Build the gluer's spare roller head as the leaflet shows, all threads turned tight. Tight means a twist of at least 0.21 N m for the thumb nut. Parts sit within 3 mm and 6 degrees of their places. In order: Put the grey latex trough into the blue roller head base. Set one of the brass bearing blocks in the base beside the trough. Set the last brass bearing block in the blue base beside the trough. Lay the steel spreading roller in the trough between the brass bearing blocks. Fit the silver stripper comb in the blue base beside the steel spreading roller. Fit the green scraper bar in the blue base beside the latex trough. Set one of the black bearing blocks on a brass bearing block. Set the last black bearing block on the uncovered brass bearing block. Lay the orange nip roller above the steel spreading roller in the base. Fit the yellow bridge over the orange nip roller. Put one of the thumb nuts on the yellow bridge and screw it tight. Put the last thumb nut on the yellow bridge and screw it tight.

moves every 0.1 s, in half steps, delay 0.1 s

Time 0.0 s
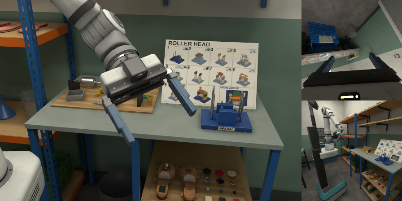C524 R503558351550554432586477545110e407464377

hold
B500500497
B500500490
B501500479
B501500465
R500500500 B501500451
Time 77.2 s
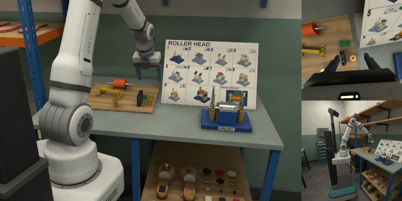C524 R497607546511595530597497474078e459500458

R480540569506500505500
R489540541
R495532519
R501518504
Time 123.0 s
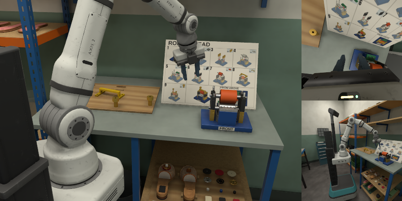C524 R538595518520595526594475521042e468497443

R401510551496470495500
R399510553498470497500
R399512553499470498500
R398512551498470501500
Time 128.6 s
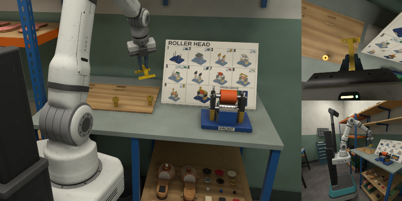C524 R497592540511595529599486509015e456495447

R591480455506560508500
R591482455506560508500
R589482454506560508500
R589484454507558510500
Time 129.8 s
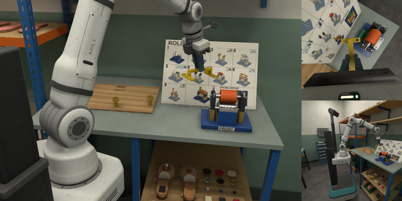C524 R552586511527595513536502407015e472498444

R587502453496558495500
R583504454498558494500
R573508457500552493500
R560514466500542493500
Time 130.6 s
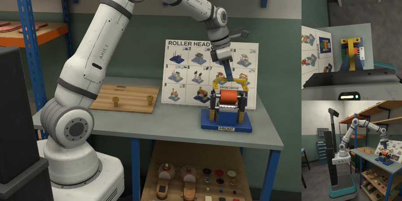C524 R574591498534594495484500401015e484505449

hold
hold
R500500500
R500504500
R498508501
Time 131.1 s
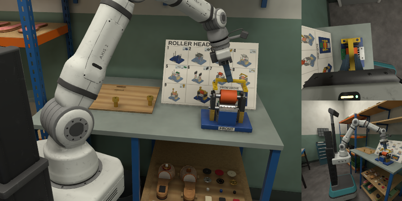C524 R574591498534594494484500401015e484505449

R498510501
R498512501
R500512500500502500500
R500512500
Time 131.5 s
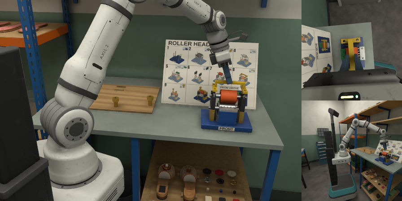C524 R574594499534594494484500401015e485505450

R500510500
R499510498
R499512498
R500512500
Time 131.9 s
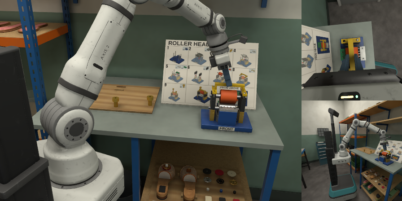C524 R574596498534594494483500401015e485506450

R500512500
R500510500
R500508500
R500504500
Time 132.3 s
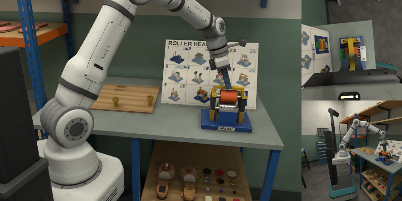C524 R574599498534594494484500401015e486506451

hold
hold
R500502500501500502511
hold
hold
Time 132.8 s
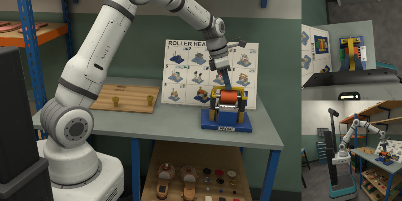C524 R574599498534594494483500401016e486506451

hold
hold
hold
R500490500
R500470500
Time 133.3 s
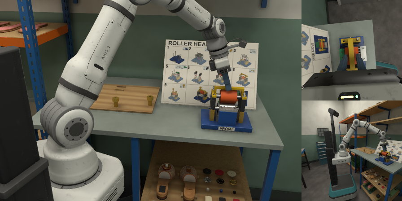C524 R574599498534594494483500401026e486506451

R491454505503498500528
R468450517508494504500
R439464532513492507500
R416492545520490510500
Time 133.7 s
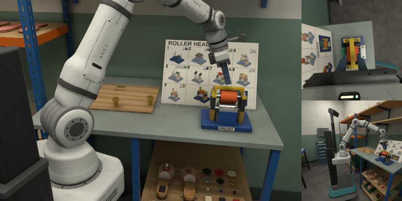C524 R570590501533595499486504401039e480503448

R402516553521488511500
R398524554519488511500
R398524554515488509500
R398524551509490508500
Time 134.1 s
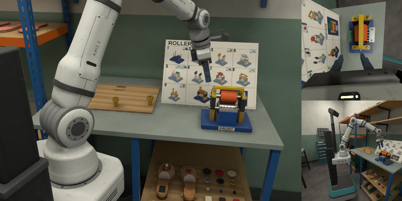C524 R552593510526596513492515401054e474499446

R398524551505490509500
R398526551502490509500
R398528548497490510500
R399532545493492513500
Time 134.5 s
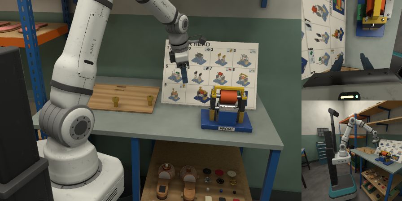C524 R529599523519596518499519402054e466498449

R397536544485492517500
R399540543479492519500
R408542538479492519500
R429548529482494516500
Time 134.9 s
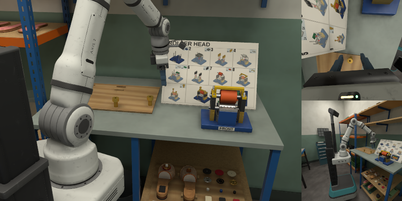C524 R510605531509599510503510401054e464500456

R452548519489496511500
R475540510495496506500
R490526503
R499512498
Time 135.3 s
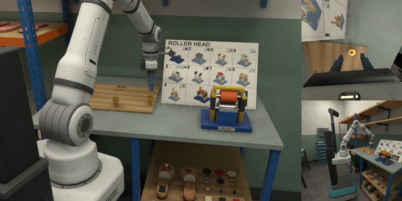C524 R499615536500600501506501400054e465506466

hold
hold
hold
R500516500498502501500
R500534500
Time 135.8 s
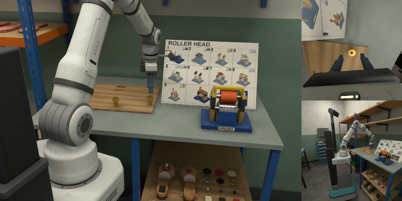C524 R499616536500600501506501400054e465506466

R500542500497500500500
R500536500
R499530498
R500522500
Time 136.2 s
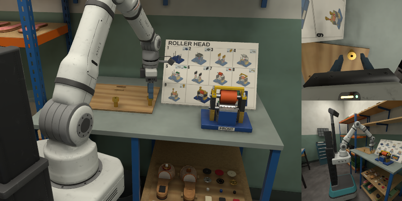C524 R499624536500600499506499400054e467509470

R500512500
hold
hold
R500498500500500500460
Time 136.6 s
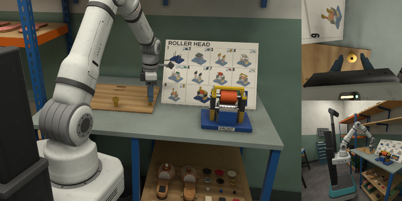C524 R499626536500600499506499400054e467510471

R500498500500500500460
R500500500500500500460
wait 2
R499498498500500500460
R499498498500500500460
